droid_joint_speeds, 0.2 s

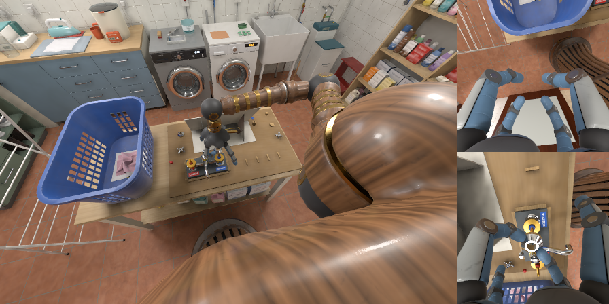R joints 54 78 -105 129 71 -88 -36, 499 -183 980, -1 -2 -100, -39 92 -1, 38, tips 0 -32 163, 116 0 177, 0 26 163, -116 0 177. L joints 102 100 -66 132 114 -100 144, 386 479 1306, 0 0 -100, 34 -94 0, 60, tips 0 40 178, 40 0 178, 0 -40 179, -40 0 178. Torso joints 428. Base. Head -28 58. Camera 96 -31 1657, 46 -25 -85, -47 -88 0

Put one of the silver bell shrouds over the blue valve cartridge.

[0.02, -0.07, -0.12, -0.07, -0.13, 0.06, -0.05, 0.88, 0.000, 0.000, 0.000, 0.000, 0.000, 0.000, 0.000, 0.000, 0.000, 0.000, 0.000, 0.000, 0.00, 0.00, 0.00, 0.00, 0.00, 0.00, 0.00, 0.69, 0.000, 0.000, 0.000, 0.000, 0.000, 0.000, 0.000, 0.000, 0.000, 0.000, 0.000, 0.000, 0.000, 0.000, 0.000, 0.00, 0.00, 0.00]
